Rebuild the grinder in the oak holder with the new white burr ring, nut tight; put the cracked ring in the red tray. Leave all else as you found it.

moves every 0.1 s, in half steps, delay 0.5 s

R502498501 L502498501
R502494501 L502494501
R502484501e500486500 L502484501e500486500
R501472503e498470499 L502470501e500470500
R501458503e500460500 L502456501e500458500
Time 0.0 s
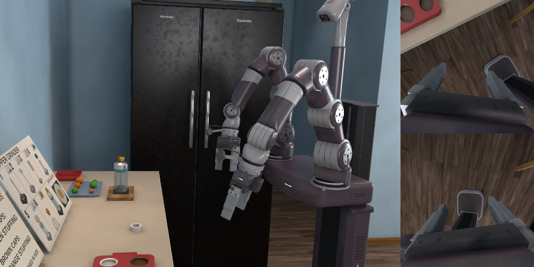C510 R528610661492596474450519585094e572500692 L527608542472595510544504590094e582511575

R502448501e508456502 L502448504e502454504
R503446502e510454503 L502444504e504454505
R503452502e503456502 L503452502e502458501
R502456501e500458500 L502456501e500458500
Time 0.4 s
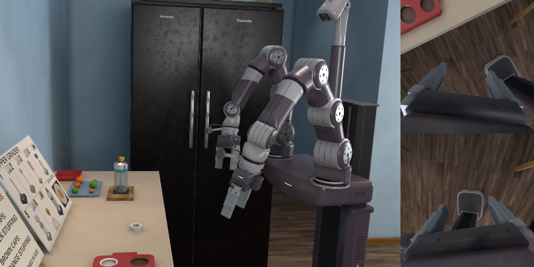C510 R528608661492596474450519585094e573499692 L527606541472595510544504590094e582510575

R502458501e498458499 L500458500e498458499
R501460503e498458499 L502458501e498458499
R501456503e498458499 L502456501e500458500
R502458501e498458499 L501458503e500458500
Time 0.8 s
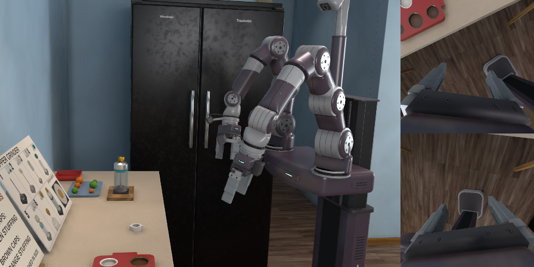C510 R528597661492596474450519585094e574489692 L527595542472595510544504590094e583500576

R503458502e500458500 L501456503e500458500
R502458501e500458500 L502456501e500458500
R502458501e498458499 L503458502e500458500
R502466501e490460497 L503466502e498460496
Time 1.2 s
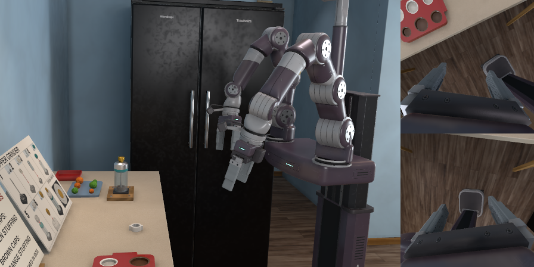C510 R528588661492596474450519585094e574480692 L527586541472595510544504590094e583491575

R501478503e489470496 L502478501e496472495
hold
hold
hold
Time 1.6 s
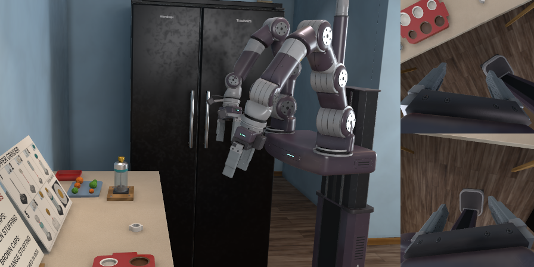C510 R528579661492596474450519585094e574471692 L527577541472595510544504590094e583482575

R503498502
R503498502
B501499500
B506496500
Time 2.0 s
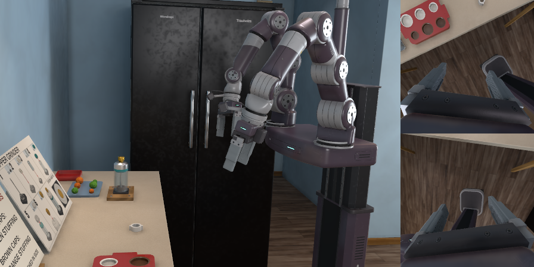C510 R528576661492596474450519585094e572465692 L527574541472595510544503590094e582477575

B513490500
B521483500
B528477500
B535473500
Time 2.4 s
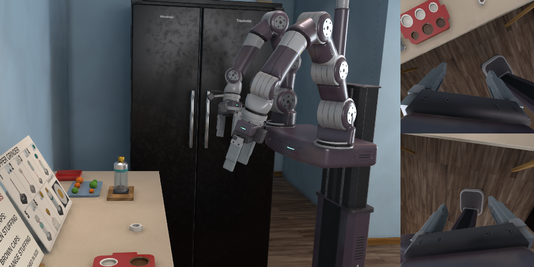C510 R528576661492596474450519585094e572465692 L527574541472595510544504590094e582477575

B541468500
B546464500
B549461500
L498498503 B552459500
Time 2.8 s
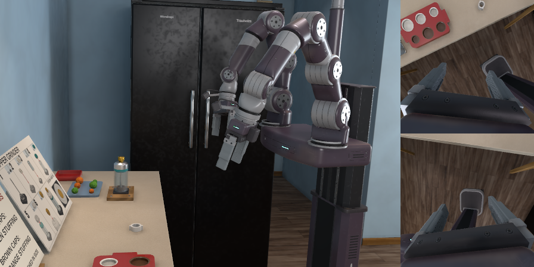C510 R521575663491596474450518585094e566465694 L521573544471595510544504590094e576477577

B554458500
B555457500
B555457499
B553458499
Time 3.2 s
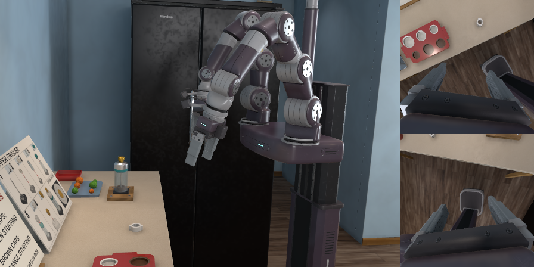C510 R499576671492596474450518585094e546465701 L498574552472595510544504590094e556477584

B551460500
B546464500
B541468500
B535472500
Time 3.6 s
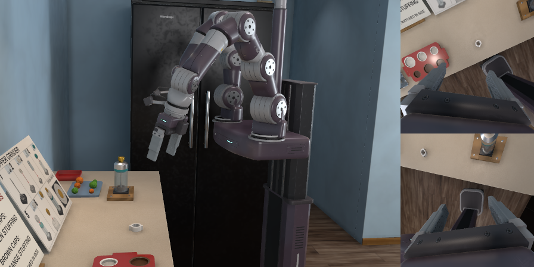C510 R471576681492596474450519585094e519465711 L470574562472595510544504590094e529477594

B529477500
B522483500
B515489500
B507494500
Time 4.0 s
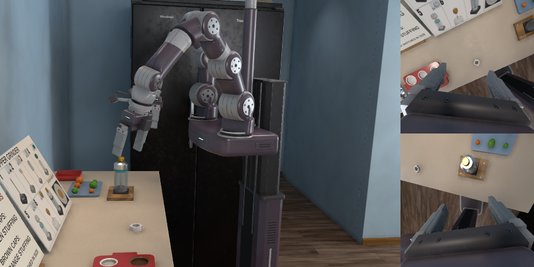C510 R445576691492596474450519585094e493465721 L444574572472596510544504590094e503477604

hold
hold
hold
hold
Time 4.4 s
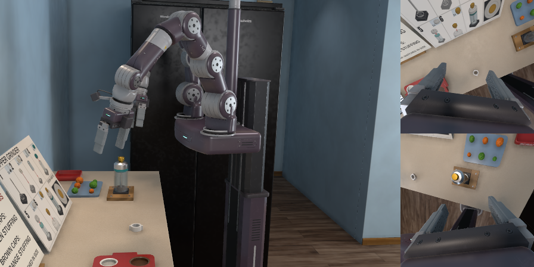C510 R431576696492596474450519585094e478465726 L431574577472596510544504590094e488476609

hold
hold
hold
hold
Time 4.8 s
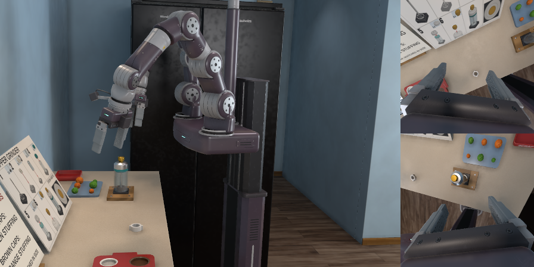C510 R431575696492596474450519585094e476465727 L431573577472595510544504590094e486476610

R504498500495500501478 L504498509498504499460
R500500500491500504500 L502500520498508499460
R497500501490500506500 L500504535496514500460
R499498502490500506500 L498506550494520499486
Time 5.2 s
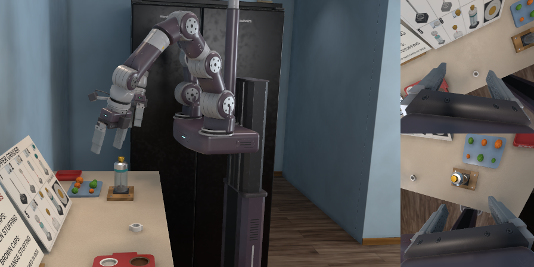C510 R430576696492596474450519585094e475465727 L430574577472595510544503590094e485477610

R502498501488500504500 L499506564490526497500
R502498501488500504500 L501508577488532497500
R499500502488498504500 L501510584489534498500
R494502506491498507500 L499510583490536497500
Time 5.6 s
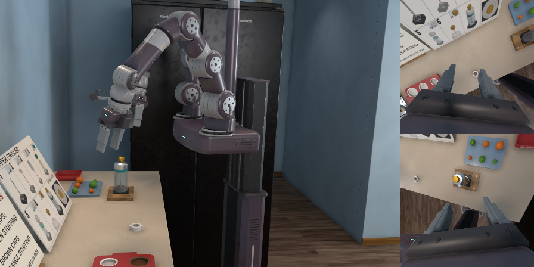C510 R430576696490595470450521584072e476466727 L430574579473596510548504588054e485476611

R487512518503494507500e478500498 L498512585491536495500e495498520
R479524532518492506500 L499512583491536495500
R473534542522488506500 L497512582491536495500
R467540548518486509500 L496510584491536495500
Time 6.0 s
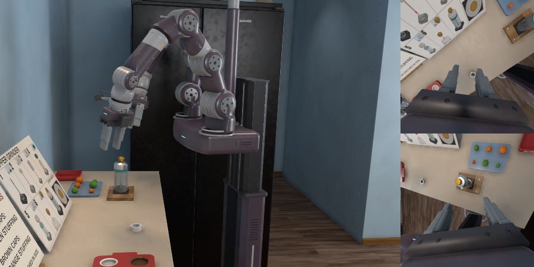C510 R430576696487592462449527582072e477467729 L429576593477597508565510575040e485474618

R457548556511482516500 L498510585493536496500
R451554562505478524500e457548521 L501510584494536494500e493500519
R452550560502480524500e461548526 L501510584494536494500e491500518
R460542551502484520500e468544525 L499512583494536494500e490500520
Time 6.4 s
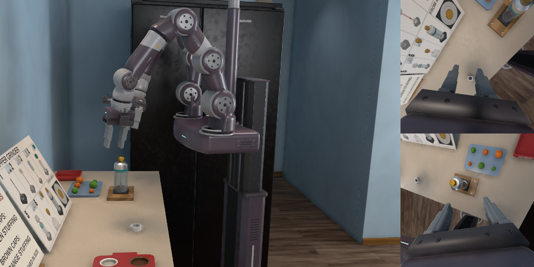C510 R426580700485593466444520580072e473468728 L428579611482598506583512555040e483473626

R471530536502488515500e482532519 L499512583494538494500e489502522
R482516522503492511500 L499512583494538494500
R494506510 L499510583497536493500
R501500503 L499510583497536493500
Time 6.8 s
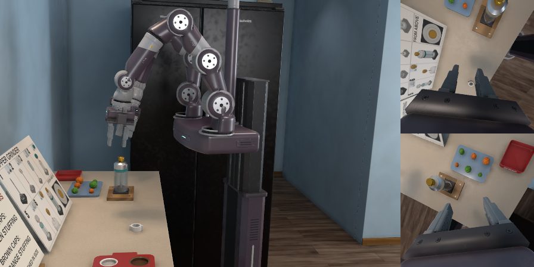C510 R417590712478593469431508572072e463474730 L428582629487599504595511530040e481473634

L497510582497536493500
L498510578497536493500
L498510569499530495500
L499508556500524496500
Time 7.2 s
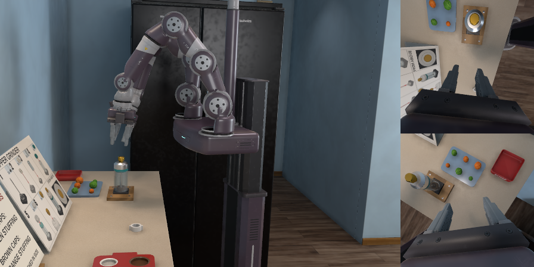C510 R410596719472591468425500566072e458482734 L427584647493600502600507503040e477474643

L501504538502518497500
L501502522501518498500
L502500508501548498500
L502498501500586500500
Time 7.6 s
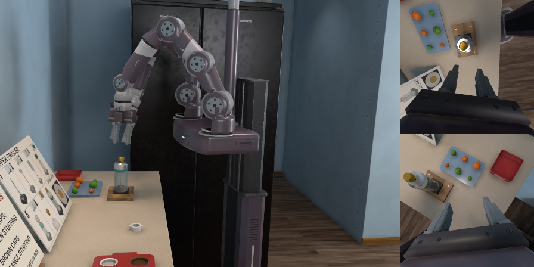C510 R410596719472591469425500566072e458482735 L426587664498600500597502477040e473478652

L503498499502604501500
L503498499502608501500
L503498499500608500500
L503498499500608500500
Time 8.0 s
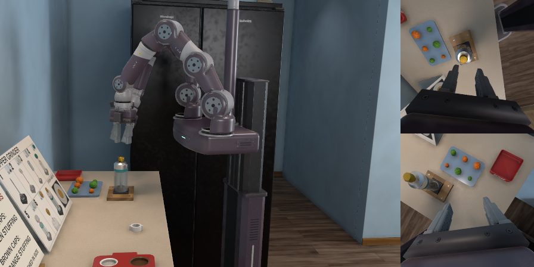C510 R410596719472591469425500566072e458482735 L425588671500600500592500460040e471480657

L503498499500608500500
L502498497500608500500
L504500498500610500500
L503500499500608500500
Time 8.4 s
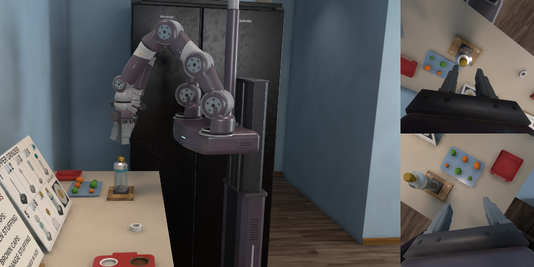C510 R410596719472591469425500566072e458482735 L425588671500600500539500408040e471480657

L503498499500608500500
L503498499500608500500
L503498499500608500500
L503498499500608500500
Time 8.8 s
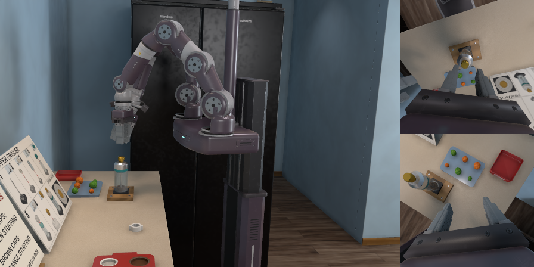C510 R410596719472591469425500566072e458482735 L425588671500600500462500408040e471480657

L503498499500608500500
L503498499500608500500
L502498497500608500500
L502498497500602500500
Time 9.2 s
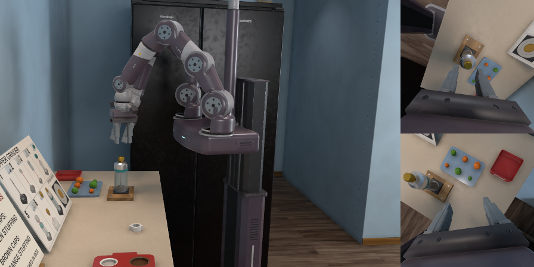C510 R410596719472591469425500566072e458482735 L425588671500600500407500464040e471480657

L503500499500564500500
L503500499500524500500
hold
hold
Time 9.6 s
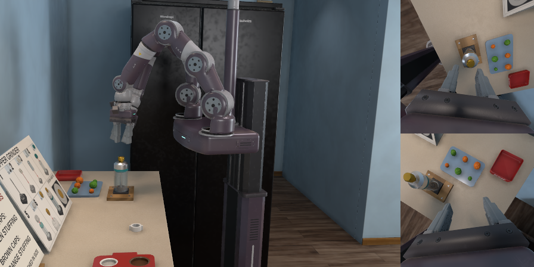C510 R410596719472591469425500566072e458482735 L425588671500600500409500541040e471480657

hold
hold
R504496498 L505496499
L507496497
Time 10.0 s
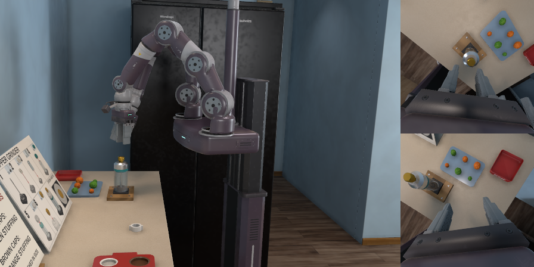C510 R410596719472591469425500566072e458482735 L425588671500600500431501573040e471481657

hold
R504498498
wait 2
L501508503
L497522505
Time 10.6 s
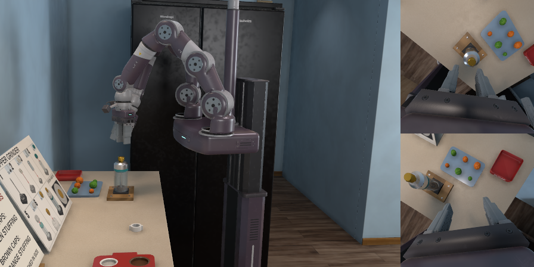C510 R411596719472591469425500566072e458482734 L426588671500600500431501573040e471480657

L493542508502500501500
L489558510
L492562509501500503500
L497556505
L501542503
